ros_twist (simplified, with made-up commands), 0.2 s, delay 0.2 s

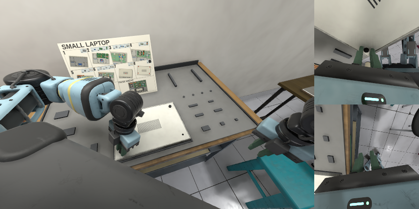R 435 -250 86, 1 0 -100, -51 -86 0, 20. L 276 202 47, -34 14 -93, -40 -92 1, 20. Base. Head 21 50. Camera 196 27 476, 60 23 -77, 36 -93 0

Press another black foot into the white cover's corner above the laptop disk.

right_twist: {linear: {x: 0.000, y: 0.000, z: 0.000}, angular: {x: 0.00, y: 0.00, z: 0.00}}
right_gripper: {position: 0.020}
left_twist: {linear: {x: 0.000, y: 0.001, z: 0.032}, angular: {x: 0.00, y: 0.00, z: 0.00}}
left_gripper: {position: 0.020}
cmd_vel: {linear: {x: 0.000, y: 0.000}, angular: {z: 0.00}}
head: {pan: 0.00, tilt: 0.00}
